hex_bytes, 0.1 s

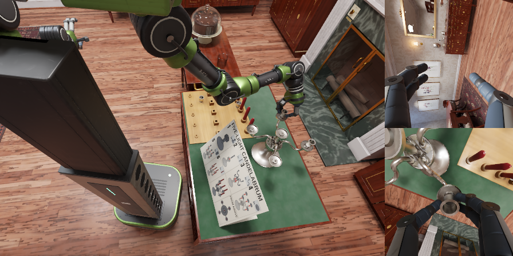R 491 799 600, 1 100 -4, -58 4 81, 24, tips 0 -21 145, 12 20 146, -12 20 147. L -559 585 926, -12 18 98, 2 98 -18, 80, tips 0 49 146, 12 -48 147, -12 -48 147. Base. Camera 1817, 2 85 53, 100 -2 0

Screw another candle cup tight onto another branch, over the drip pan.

800800800800800800F4F8008817BF8007A37DB8007957DA8008008008008008005DB800800800800800800800800800800800800
